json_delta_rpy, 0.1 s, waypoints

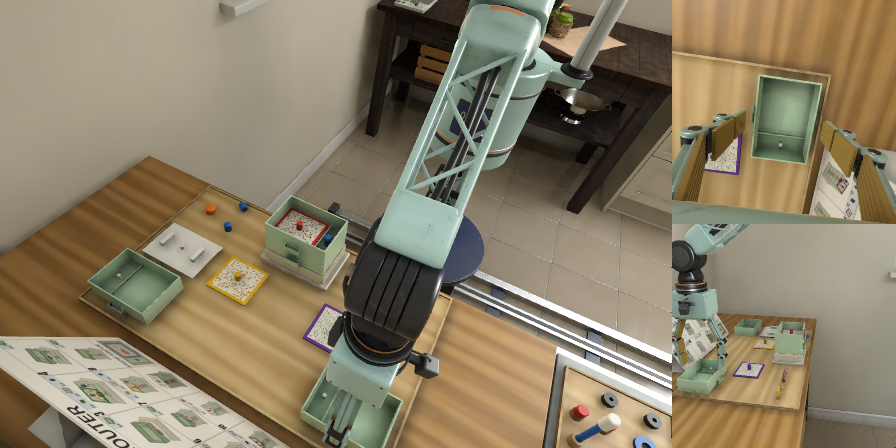R 1056 47 86, 0 0 -100, 100 0 0, 124. Base. Camera 1316 78 784, -63 -26 -73, -47 88 9

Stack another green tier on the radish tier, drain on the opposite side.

{"arm": {"position": {"x": 0.4, "y": -1.1, "z": -21.3}, "rotation": {"roll": 0.2, "pitch": 0.0, "yaw": -0.3}}}
